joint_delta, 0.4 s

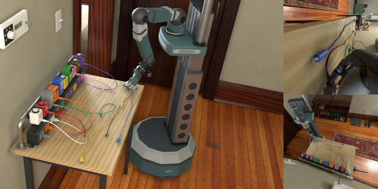R joints -32 73 135 -83 -60, 394 185 7, 69 -18 -70, 25 97 -1, 5, tips 18 32 106, 18 60 107, 7 44 68. Torso joints 769. Base. Camera 752 2053 1216, -21 -81 -55, -98 18 11

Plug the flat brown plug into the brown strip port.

R481354540616510495t500503499i501495498m500500497
